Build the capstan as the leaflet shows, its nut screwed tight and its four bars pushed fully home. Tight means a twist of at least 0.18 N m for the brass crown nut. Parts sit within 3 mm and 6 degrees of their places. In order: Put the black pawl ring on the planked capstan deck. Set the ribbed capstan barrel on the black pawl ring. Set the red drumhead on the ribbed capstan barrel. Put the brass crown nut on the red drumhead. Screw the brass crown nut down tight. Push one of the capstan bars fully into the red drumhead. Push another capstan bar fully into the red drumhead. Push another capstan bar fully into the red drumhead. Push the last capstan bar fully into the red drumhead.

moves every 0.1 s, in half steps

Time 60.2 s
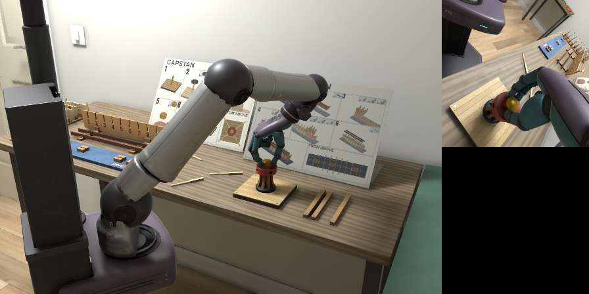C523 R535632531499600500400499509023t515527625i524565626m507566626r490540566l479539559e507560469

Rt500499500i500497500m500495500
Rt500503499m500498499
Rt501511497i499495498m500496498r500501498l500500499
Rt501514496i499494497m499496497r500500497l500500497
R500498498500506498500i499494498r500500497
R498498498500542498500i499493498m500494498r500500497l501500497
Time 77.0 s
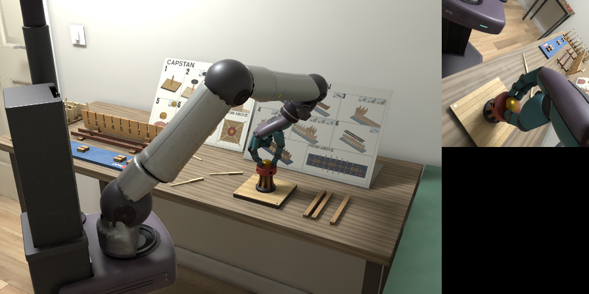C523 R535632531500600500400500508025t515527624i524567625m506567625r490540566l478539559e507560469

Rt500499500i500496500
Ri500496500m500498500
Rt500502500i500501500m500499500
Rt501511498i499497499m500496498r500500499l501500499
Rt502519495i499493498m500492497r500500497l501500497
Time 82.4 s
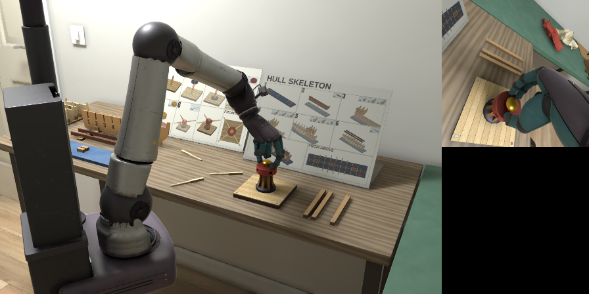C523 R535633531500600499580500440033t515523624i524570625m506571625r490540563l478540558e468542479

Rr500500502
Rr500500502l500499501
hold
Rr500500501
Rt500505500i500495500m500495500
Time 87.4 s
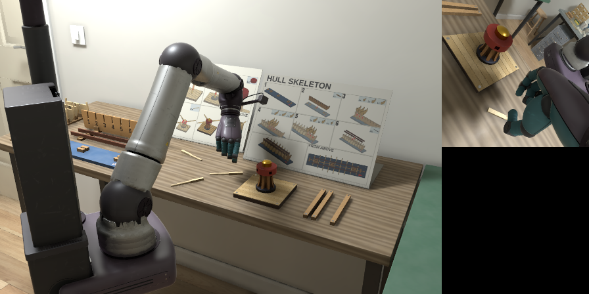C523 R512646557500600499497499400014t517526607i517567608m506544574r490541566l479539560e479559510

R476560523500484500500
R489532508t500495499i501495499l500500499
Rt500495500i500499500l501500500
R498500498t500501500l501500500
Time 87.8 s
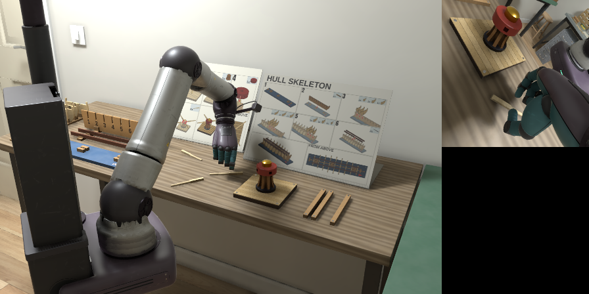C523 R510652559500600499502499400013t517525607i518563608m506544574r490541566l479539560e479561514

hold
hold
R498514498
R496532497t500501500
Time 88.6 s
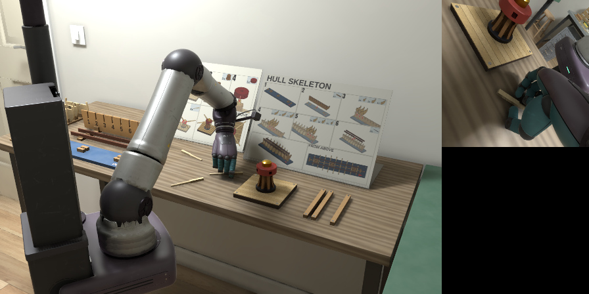C523 R510660560500600500502500400009t517530607i518563608m506544574r490541566l479539560e479564516

R498502498
hold
hold
Rt500505500i500495501
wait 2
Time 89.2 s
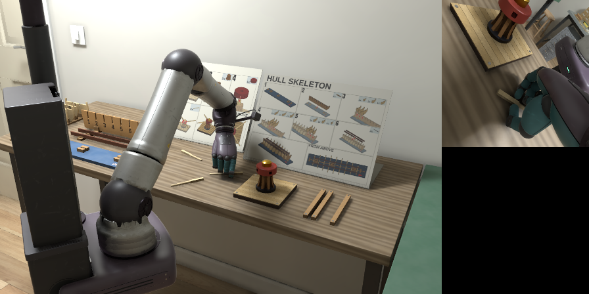C523 R510660560500600500502500400003t517534607i518559608m506544574r490541566l479539560e479564516

Ri500495500
Rt500501500i501495500
Rt500502500i500495500
Rt500499499i500499500
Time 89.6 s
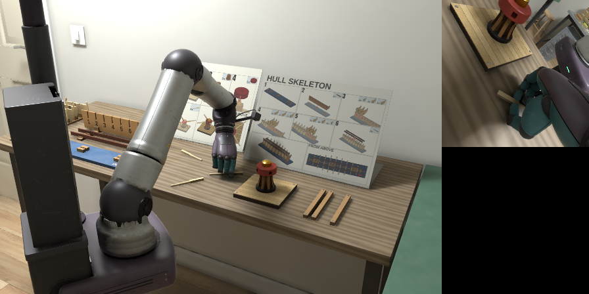C523 R510660560500600500502500400000t517535607i519556608m506544574r490541566l479539560e479564516

Rt500501498i500498499m500500499r500500499l500500499
R500498498t501502498i501497498m500500497r500500497l500500497
R500490498t501504498
R501476494500498500500i501497499m500500497r500500497l500500497
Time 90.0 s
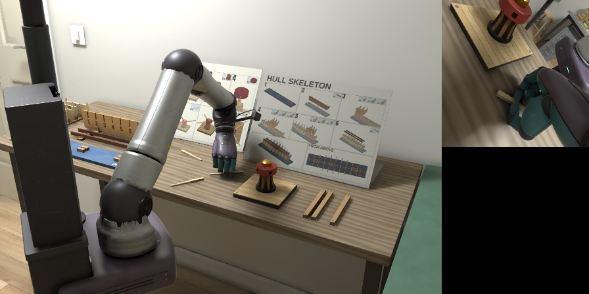C523 R510659560500600500503500400000t518535605i519555607m506544572r490540563l479539557e479564516

R501460482498494500500i500497499m500500497r500500497l500500497
R503448464496490499500t500503499m500500497
R510442437496488499500m500500497r500500497l501501498
R513442415496486499500i501496498m500500497
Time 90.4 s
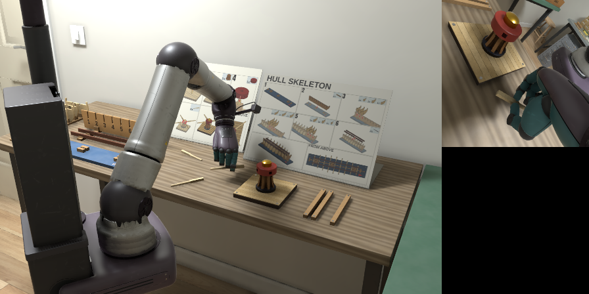C523 R511651553500600498508498400000t517536606i519555608m507544568r490540560l479540554e477559511

R518446397496486501500
R518450392494486501500m500501497r499501499l500501499e480450420
R518456392494486501500e480456420
R519466400494486499500
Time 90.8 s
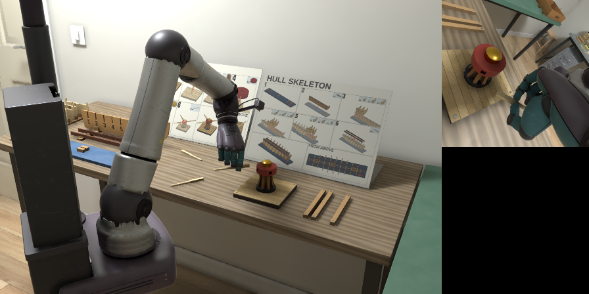C523 R514643535500600495517496402000t517536606i519555608m507545564r490541558l479541553e473549497

R519482418494488499500r500501499l500501499
R517494444494490499500
R511500469
hold
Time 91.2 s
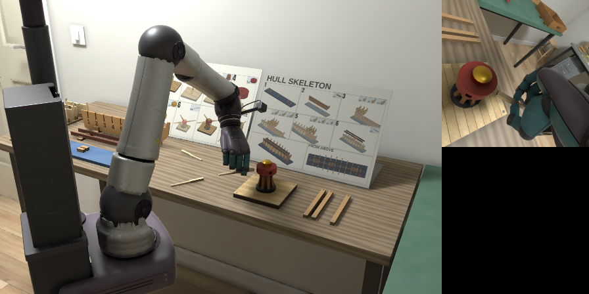C523 R517641526500600493522493403000t517535606i519555608m507545564r490542558l478542552e471546490

hold
R498498498500500500500
hold
R498498498
R501498496500502502500
R503498494498502502500
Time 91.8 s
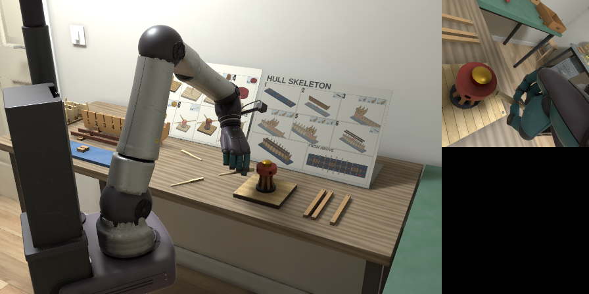C523 R517641525500600492522493403000t517535606i519555608m507545564r490542558l478542552e471546490

R510500498
R516500500
R522500503
R526498504
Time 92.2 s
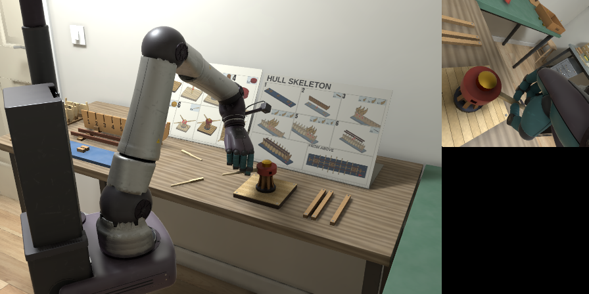C523 R519641526499600491522492403000t517535606i519555608m507545564r490542558l478542552e472547491

R529498506
R527498508500502500500
R517500507500506500500
R506500503
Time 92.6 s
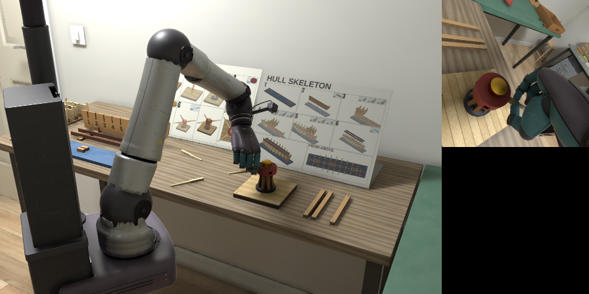C523 R524641527499600491520491402000t517535606i519555608m507545564r490542558l478542552e475548494

R500498500502506498500
hold
Rt502503500
R500498498500500500500
hold
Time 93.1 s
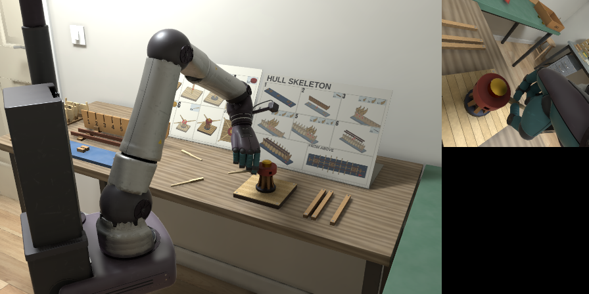C523 R524641527499600492518492402000t518536606i519555608m507545564r490542558l478542552e475548494

R498500498t500502499i500497498
Rt500500499i500499500
Rt500498500i500502500
R498500498t500496500i500504500
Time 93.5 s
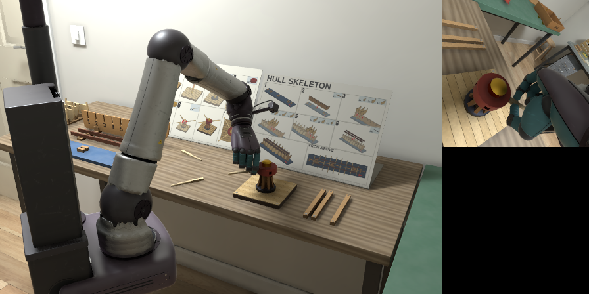C523 R524641527499600492518492402001t517534606i519556608m507545564r490542558l478542552e475548494

Rt500493501i500508500m500500502r500500501l500499501
Rt500496500i499507500m500499505r500500503l500498504
Rt500499500m500499507r500499504l500499503
Rm500500506l500500503
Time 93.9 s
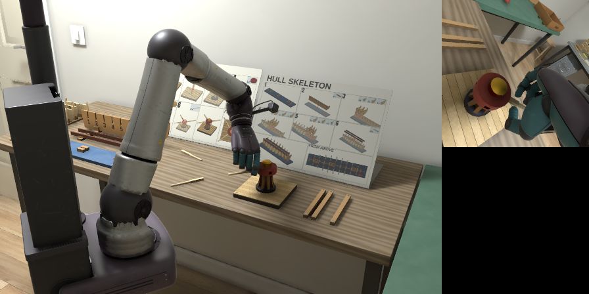C523 R524641527499600492518492402009t517529607i518563608m507544569r490542560l478540555e475548494

R494490499m500500504r500500502l500500503
R485468504502496500500m500500503r500500502l500500502
R466452513502494500500r500500502l500500502
R435456527504490501500r500500502
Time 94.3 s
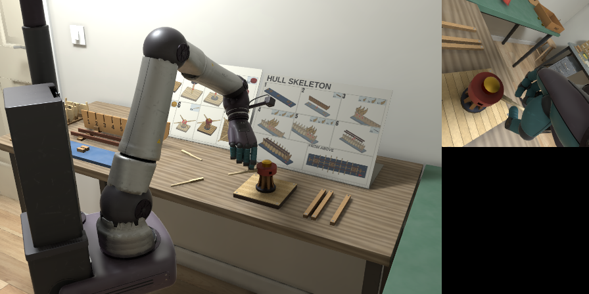C523 R520636529499600492520493402009t517530607i518564608m507544574r490541563l478540558e473547492

R407476537504488501500r500500502l501500501
R392500544506486499500
R388518544506484499500r500499501l501499501
R390532544506484501500r500499501
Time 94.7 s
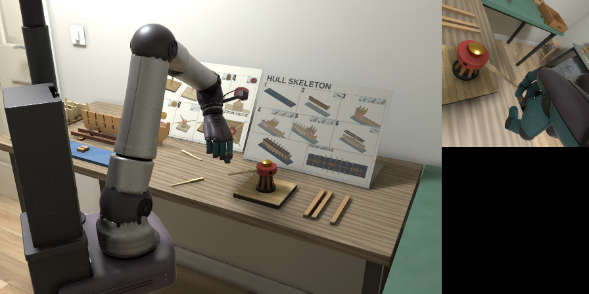C523 R502637537500600496529496404009t517530607i518564608m507544574r490541565l479539559e467545491

R394544543506484501500
R399554541506486501500
R407560537506486501500
R423564531506486501500
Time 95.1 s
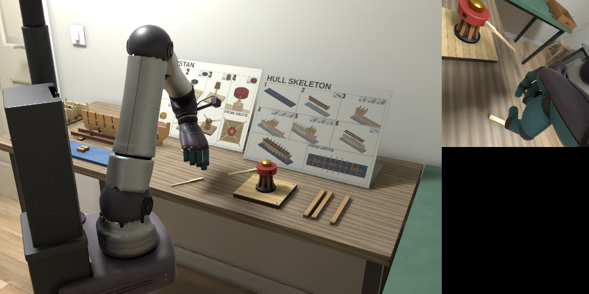C523 R485646544501600499537499407009t517530607i518564608m507544574r490540566l479539560e464546496

R444558522504488501500
R468536511
R488516502
hold
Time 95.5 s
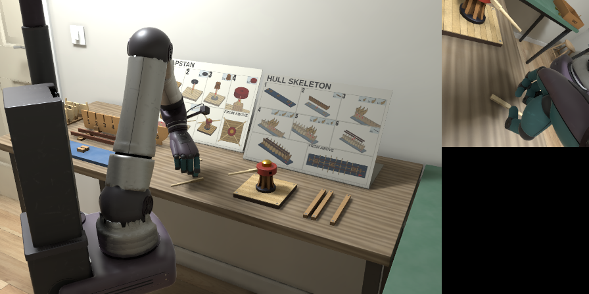C523 R480652547501600500541499409009t517530607i518564608m507544574r490540566l479539560e463548500

R500498498502500502500
R500498498
hold
R498506498
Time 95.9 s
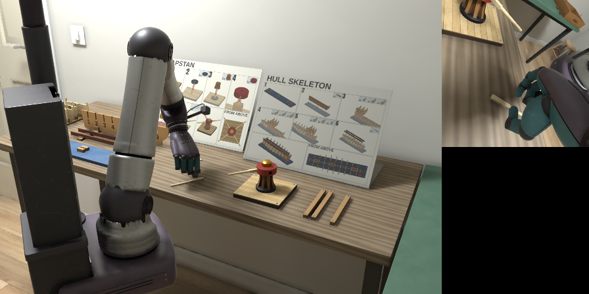C523 R480652547500600500541500409009t517530607i518564608m507544574r490540566l479539560e463548500

R498524498
R498540498e515514524
R500542498
R500532498
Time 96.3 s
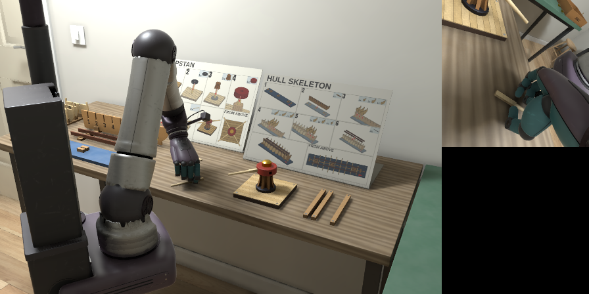C523 R480658547500600500541500409009t517530607i518564608m507544574r490540566l479539560e465550503

R500518498
hold
hold
Rt500504500i500497500
Rt500505500i500495501
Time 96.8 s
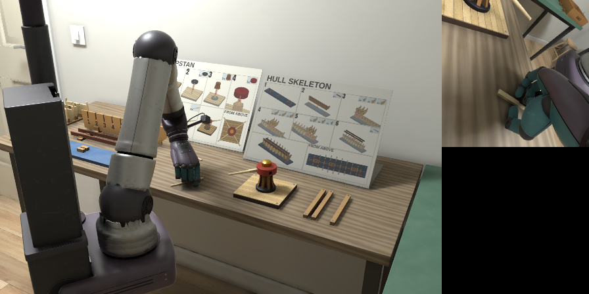C523 R480660547500600500541500409008t517531607i518563607m507544574r490540566l479539560e466551504

hold
Ri500495501
Rt500501500i501495500
Rt500502500i501495500
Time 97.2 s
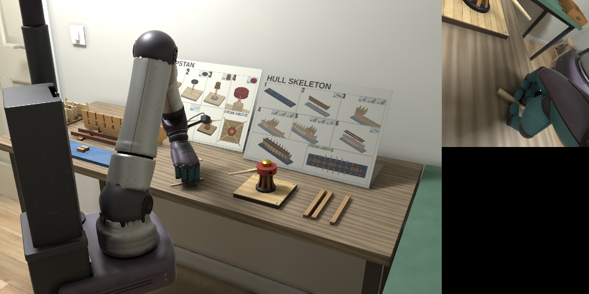C523 R480660547500600500541500409000t517535607i518557608m507544574r490540566l479539560e466551504

Rt500502500i501495500
Rt500500499i500499499
Rt500502498i500497498m500500498r500500498l500500498
Rm500500497r500500497
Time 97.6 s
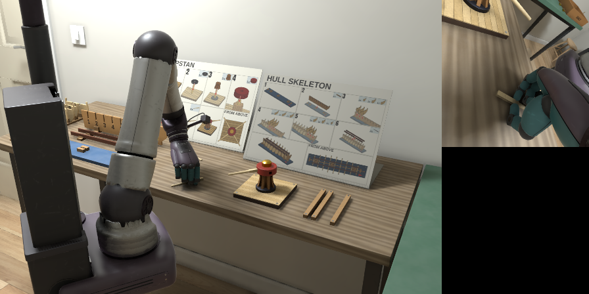C523 R480660547500600500541500409000t517535607i519555608m507544574r490540566l479539559e466551504

Rt501504498i501496499m500500497r500500497l501500497
R500492498m500500497r500500497
R500480498500498500500m500500497r500500497l501501498
R506464489500486500500m500500497r500500497l500500498
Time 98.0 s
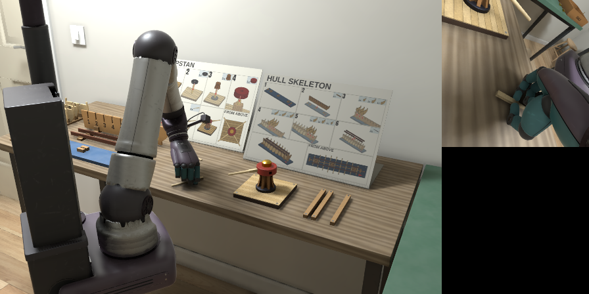C523 R480659547500600500541500409000t518536606i519555608m507544569r490540561l479539556e465550504

R510448475498472500500
R521436457498460500500i500497498m500500497r500501498l500500498
R533426444498454498500
R544426436498454498500
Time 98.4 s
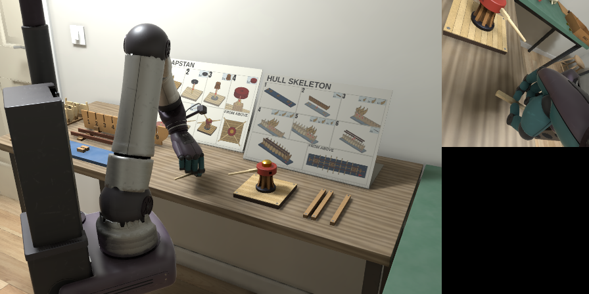C523 R483649541500600499558500419000t518536606i519555608m507544566r490541559l479540553e462544492

R551428431498454498500m500501498r499501499l500501499
R559434430496454497500
R567440431496454497500
R575448434496454497500
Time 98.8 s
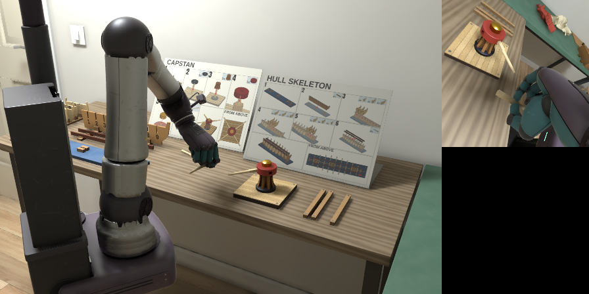C523 R493637530501600498578498438000t518536606i519555608m507545564r490541558l478541553e455539472

R581456435498454498500
R588464439498452498500
R592472441498452498500
R599484448499454496500
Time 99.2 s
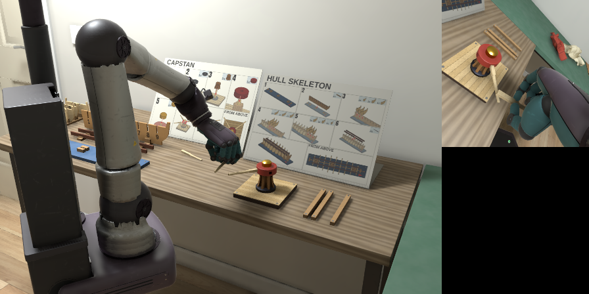C523 R508631519502600498593497462000t518536606i519555608m507545564r490542558l478541553e447539457

R602494455501454496500
R605506463501454496500
R606516469501454496500
R602530479499454496500
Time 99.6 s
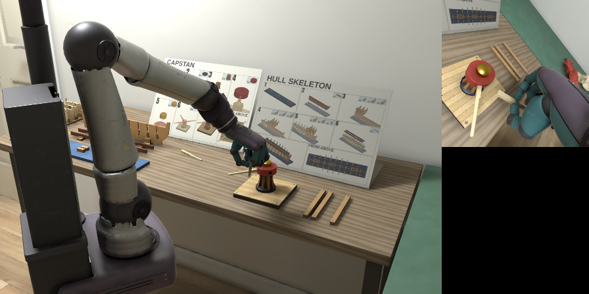C523 R525631512504600498599496489000t518536606i519555608m507545564r490542558l478541553e444539455

R597544488501454496500
R575550499501456496500
R551550508501458496500
R525536508501470496500
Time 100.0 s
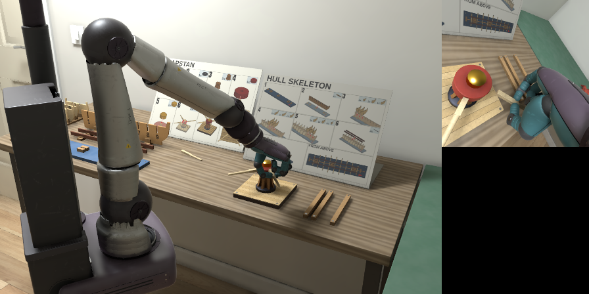C523 R539639511506600499599494516000t518536606i519555608m507545564r490542558l478541553e450538462

R511520506
hold
R500500500
hold
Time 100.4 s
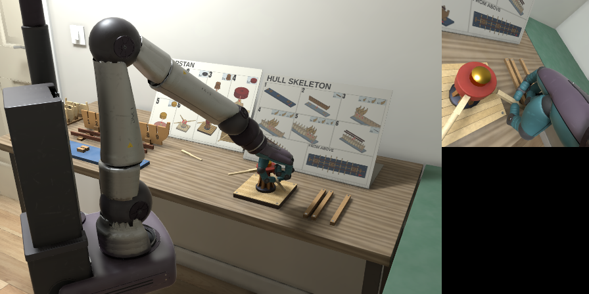C523 R541641512507600500597493523000t518536606i519555608m507545564r490542558l478541553e452538464

hold
hold
R500500502504494503500
R501500504505490505500
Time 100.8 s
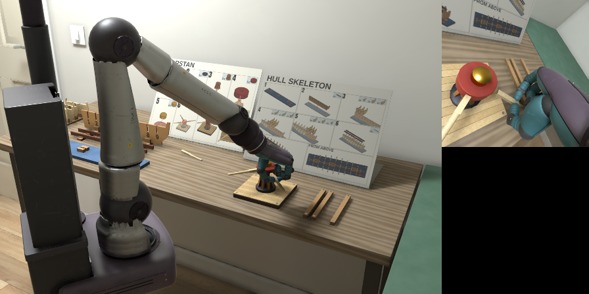C523 R541641513507600501597493524000t518536606i519555608m507545564r490542558l478541553e452538464

R501500508
R498498514
R495498519
R492500523
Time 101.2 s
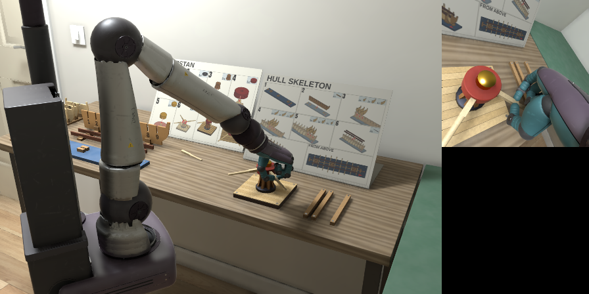C523 R541641516505600502596494527000t518536606i519555608m507545564r490542558l478541553e453538465

R490500527
R490500529
R491498519500504500500
R495498507500506500500
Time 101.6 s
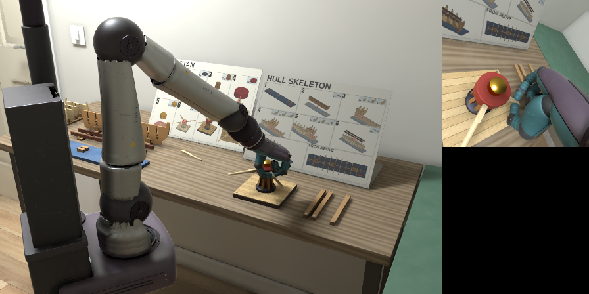C523 R539641520505600502597495525000t517536606i519555608m507545564r490542558l478541553e454538466

R498498500500506500500
hold
Rt501502500i501496498r500501499l500501499
hold
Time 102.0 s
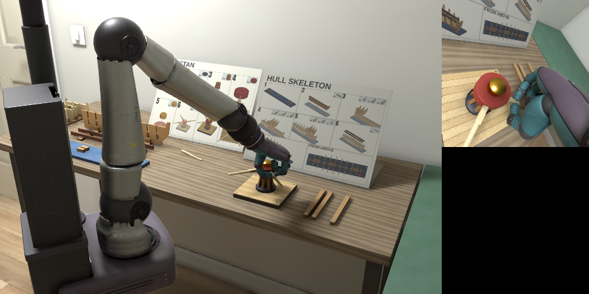C523 R539641520505600502597495523000t517535606i519555608m507545564r490542557l478541552e454539466

hold
R498500498t500502499i500498499
Rt500500499i499500500r500499501l500499501
R498502498t500498500i500503500
